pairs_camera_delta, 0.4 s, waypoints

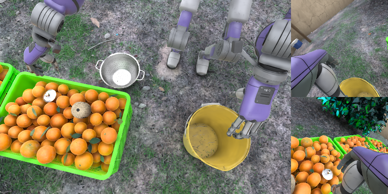R -375 -103 656, 2 41 91, -95 29 -12, 42, tips 15 19 124, 21 75 125, 4 76 125, -12 77 122. L 248 46 486, 0 33 94, 16 -93 33, 96, tips 15 12 123, 21 -106 124, 4 -106 125, -13 -107 122. Camera 1029, 1 -33 -94

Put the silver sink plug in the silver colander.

R: position x=-91 y=+40 z=+8 rotation rx=-1.0 ry=+4.5 rz=+12.1 grip=+1 thumb thumb_x=+0 thumb_y=+0 thumb_z=+0 index index_x=+0 index_y=+0 index_z=+0 middle middle_x=+0 middle_y=+0 middle_z=+0 ring ring_x=+0 ring_y=+0 ring_z=+0 | L: position x=+19 y=+37 z=-28 rotation rx=-0.3 ry=-0.5 rz=-1.5
